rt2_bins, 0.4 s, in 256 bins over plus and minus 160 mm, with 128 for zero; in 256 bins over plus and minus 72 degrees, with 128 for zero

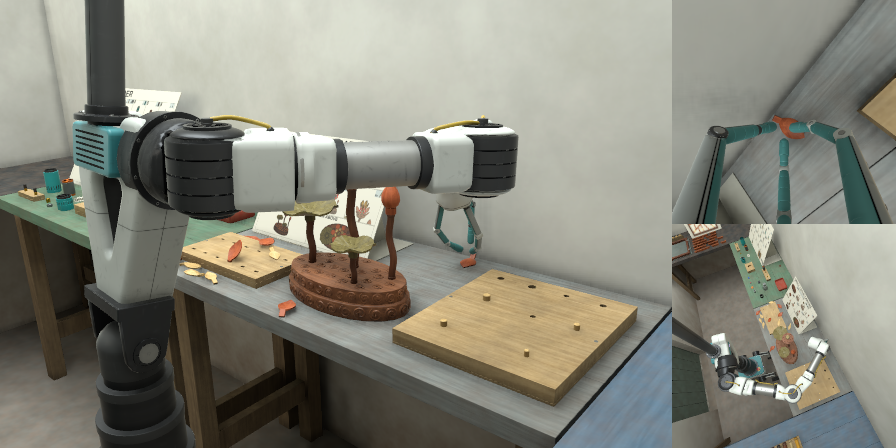R 780 -96 47, 44 9 -89, -86 -21 -45, 21, tips 0 -19 199, 14 8 200, -14 8 199. Base. Camera -327 -885 543, 63 71 -31, 74 -67 -4

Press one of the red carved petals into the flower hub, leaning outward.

0 139 132 127 133 112 127 223 128 128 129 133 130 129 123 130 129 128 128 128
